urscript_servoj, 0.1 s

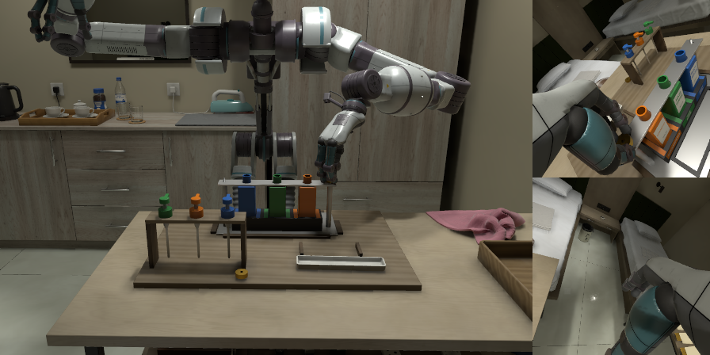R joints 110 88 -52 121 -102 100 -128, 531 -509 522, 0 0 -100, 91 -42 0, 119, tips 21 -14 152, 30 130 154, 6 130 155. L joints 72 60 -55 121 57 -63 26, 652 195 169, 2 -2 -100, -86 52 -3, 14, tips 27 -38 153, 35 -75 155, 8 -70 153. Torso joints 484. Base. Camera 1794 46 535, -95 -2 -31, -2 100 0
servoj([1.9202, 1.5389, -0.9019, 2.1155, -1.7884, 1.7370, -2.2386]) # right
rq_move(0) # right
set_thumb([0.021, -0.014, 0.152]) # right
set_index([0.030, 0.130, 0.154]) # right
set_middle([0.006, 0.130, 0.155]) # right
servoj([1.2533, 1.0449, -0.9607, 2.1145, 0.9995, -1.0992, 0.4451]) # left
rq_move(225) # left
set_thumb([0.027, -0.038, 0.153]) # left
set_index([0.035, -0.075, 0.155]) # left
set_middle([0.008, -0.070, 0.153]) # left
set_torso([0.484])
set_base([0.000, 0.000, 0.0000])

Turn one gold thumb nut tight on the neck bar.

servoj([1.9197, 1.5400, -0.9022, 2.1151, -1.7881, 1.7357, -2.2394]) # right
servoj([1.2560, 1.0447, -0.9609, 2.1149, 1.0084, -1.0976, 0.4327]) # left
rq_move(255) # left
set_thumb([0.020, -0.068, 0.142]) # left
set_index([0.031, -0.058, 0.148]) # left
set_middle([0.008, -0.061, 0.149]) # left
set_base([0.000, 0.000, 0.0003])
